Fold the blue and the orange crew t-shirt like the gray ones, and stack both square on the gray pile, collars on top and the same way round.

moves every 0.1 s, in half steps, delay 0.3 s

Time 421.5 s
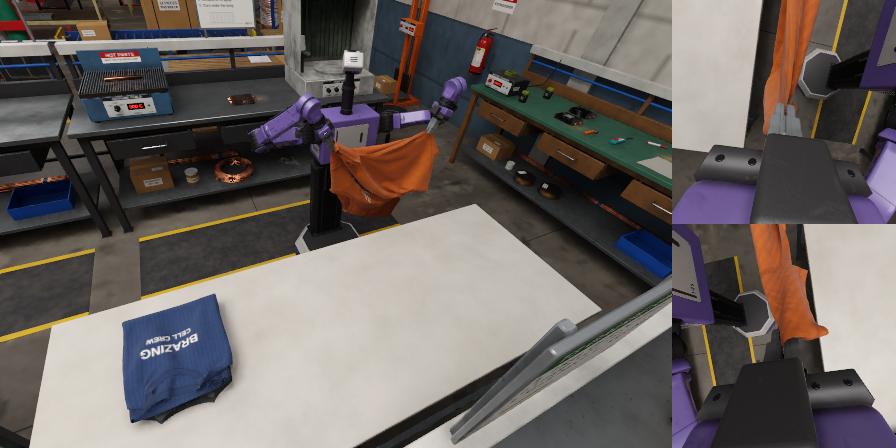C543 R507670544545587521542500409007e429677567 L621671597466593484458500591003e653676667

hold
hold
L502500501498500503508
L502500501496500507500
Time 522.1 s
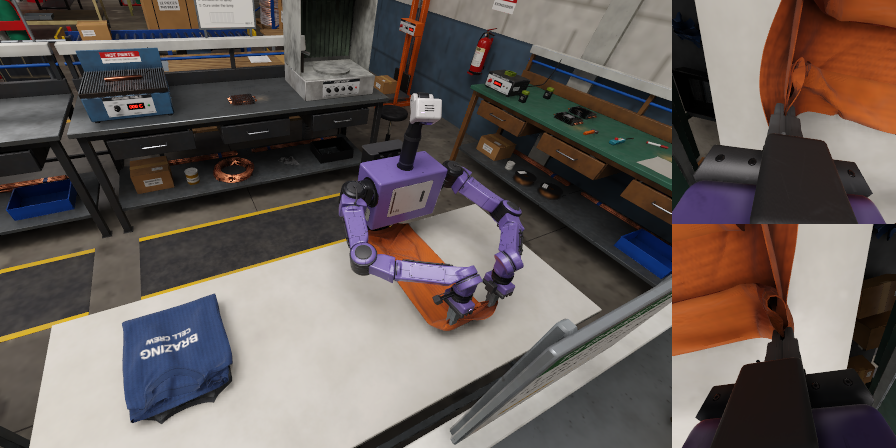C543 R619753398505599488542487410004e536707427 L662753418505599488459513590003e694709501

R482454538e479474496 L482454541
R481456540e483474497 L482454541
R481456540 L482458541
R483462536 L483464536
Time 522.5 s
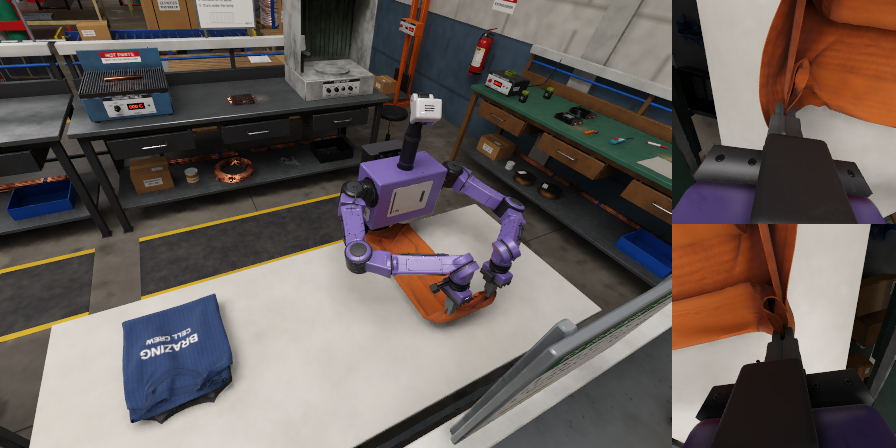C543 R616745404506599487542486410004e531704426 L660746424506599487459514590003e697705503

R486470531 L487470529
L490480520
hold
R498496503
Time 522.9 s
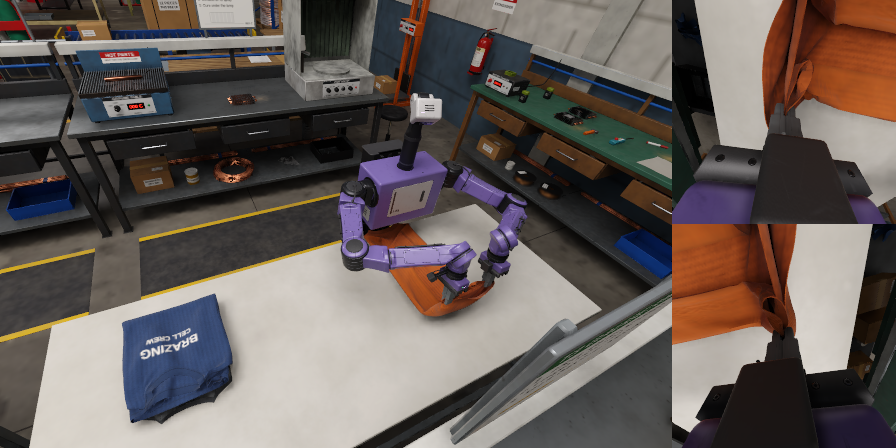C543 R614739410506599487542486410004e528700425 L657739430506599487459514590003e699702506

hold
L500500500
hold
hold
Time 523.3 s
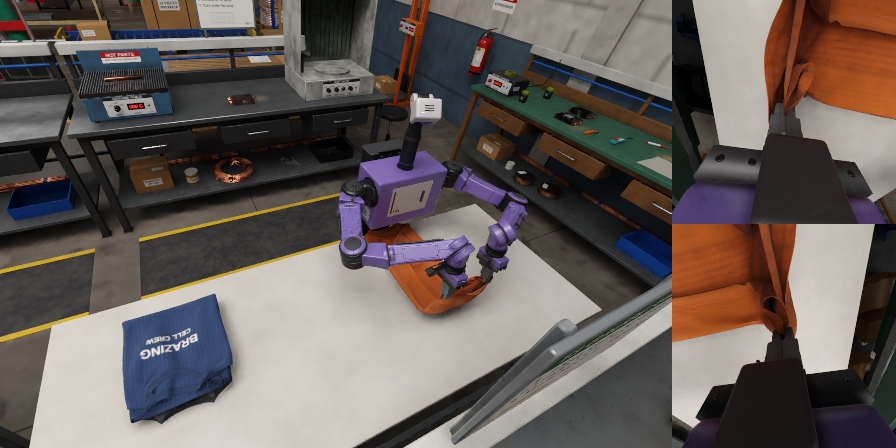C543 R613737412506599487542486410004e527698425 L656737433506599488459514590003e700701506

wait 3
R500500500
hold
B497500500
B488500500
B476500500
B465500500
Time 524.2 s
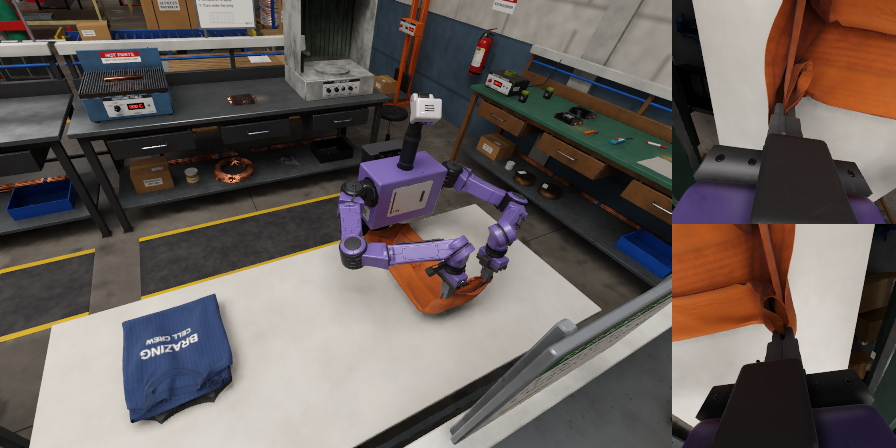C543 R612736412506599487542486410004e527698425 L656737433506599488459514590003e700701506

B454500500
B445500500
B439500500
B435500500
